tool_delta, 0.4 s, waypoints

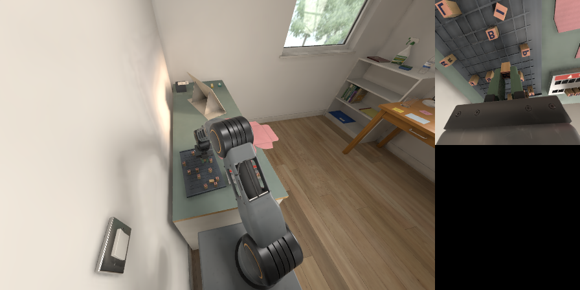R -75 669 534, 0 100 0, 98 0 19, 14. Base. Head -11 46. Camera 746, 0 72 70, 100 0 0

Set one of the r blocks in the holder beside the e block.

R438563493500500582495 B500500500 E500500
